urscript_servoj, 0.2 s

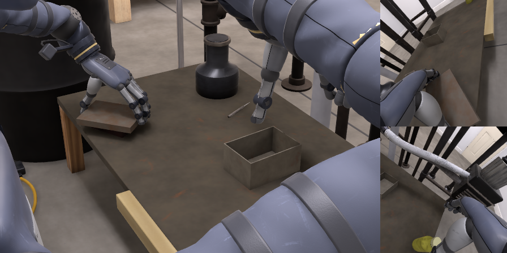R joints 115 11 -81 99 -102 98 -94, 493 51 308, 0 0 -100, 100 0 0, 96, tips 15 -12 123, 21 106 124, 4 106 125, -13 107 122, -28 104 102. L joints -62 104 25 52 163 -69 -100, 450 623 28, -2 -4 -100, -66 75 -2, 96, tips 17 23 117, 21 -116 118, 4 -115 120, -12 -114 118, -27 -104 102. Torso joints 12. Camera 46 -516 683, 40 77 -50, 88 -47 -2
servoj([2.0019, 0.1936, -1.4142, 1.7359, -1.7863, 1.7152, -1.6332]) # right
rq_move(0) # right
set_thumb([0.015, -0.012, 0.123]) # right
set_index([0.021, 0.106, 0.124]) # right
set_middle([0.004, 0.106, 0.125]) # right
set_ring([-0.013, 0.107, 0.122]) # right
set_little([-0.028, 0.104, 0.102]) # right
servoj([-1.0768, 1.8199, 0.4426, 0.9031, 2.8385, -1.2036, -1.7366]) # left
rq_move(0) # left
set_thumb([0.017, 0.023, 0.117]) # left
set_index([0.021, -0.116, 0.118]) # left
set_middle([0.004, -0.115, 0.120]) # left
set_ring([-0.012, -0.114, 0.118]) # left
set_little([-0.027, -0.104, 0.102]) # left
set_torso([0.012])

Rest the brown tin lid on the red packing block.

servoj([2.0024, 0.1931, -1.4141, 1.7347, -1.7859, 1.7157, -1.6341]) # right
servoj([-1.0821, 1.8165, 0.4435, 0.9043, 2.8436, -1.2029, -1.7398]) # left
set_thumb([0.017, 0.026, 0.115]) # left
set_index([0.021, -0.118, 0.117]) # left
set_middle([0.004, -0.117, 0.118]) # left
set_ring([-0.012, -0.117, 0.115]) # left
set_little([-0.028, -0.109, 0.099]) # left
